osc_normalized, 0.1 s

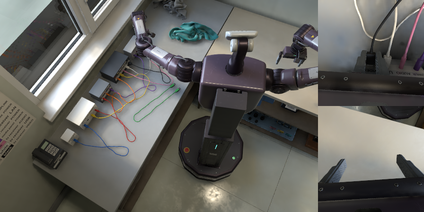R 328 -337 233, 0 0 -100, 0 100 0, 110. L 490 588 47, 2 2 -100, -95 31 -2, 19. Base. Camera -652 126 1561, 40 16 -90, 19 -98 -8

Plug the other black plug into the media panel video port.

[0.000, 0.000, 0.000, 0.000, 0.000, 0.000, -1.00, 0.000, 0.001, 0.000, -0.011, 0.005, 0.003, 1.00, 0.000, 0.000, 0.000]
